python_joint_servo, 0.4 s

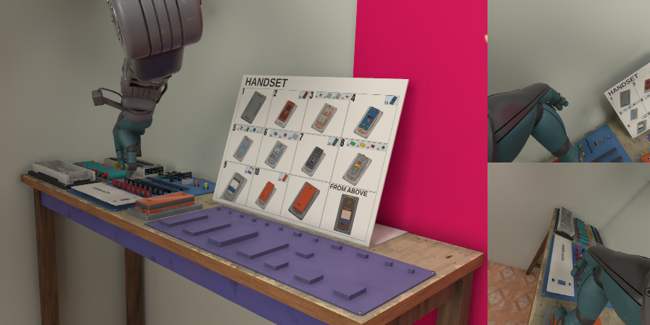R joints -15 50 -50 130 23 -45 -12, 190 -79 85, -1 0 -100, 34 94 0, 40, tips 15 9 116, 15 84 116, 6 44 74, -10 40 66. L joints 102 20 -88 133 68 -101 111, 340 -21 446, 0 0 -100, -100 0 0, 96, tips 15 12 123, 21 -106 124, 4 -106 125, -13 -107 122. Torso joints 560. Base. Camera -343 -997 296, 68 71 -18, 73 -69 2
right.servo_j([-0.265, 0.866, -0.872, 2.268, 0.409, -0.777, -0.205])
right.gripper.move(0.040)
right.move_thumb(0.015, 0.009, 0.116)
right.move_index(0.015, 0.084, 0.116)
right.move_middle(0.006, 0.044, 0.074)
right.move_ring(-0.010, 0.040, 0.066)
left.servo_j([1.775, 0.341, -1.541, 2.330, 1.183, -1.765, 1.944])
left.gripper.move(0.096)
left.move_thumb(0.015, 0.012, 0.123)
left.move_index(0.021, -0.106, 0.124)
left.move_middle(0.004, -0.106, 0.125)
left.move_ring(-0.013, -0.107, 0.122)
torso.move(0.560)
base.move(0.000, 0.000, 0.000)

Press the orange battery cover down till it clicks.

right.servo_j([-0.352, 0.812, -0.855, 2.282, 0.262, -0.792, -0.112])
right.move_thumb(0.014, 0.009, 0.116)
right.move_middle(0.006, 0.044, 0.075)
right.move_ring(-0.010, 0.040, 0.067)
left.servo_j([1.775, 0.341, -1.541, 2.330, 1.182, -1.766, 1.945])
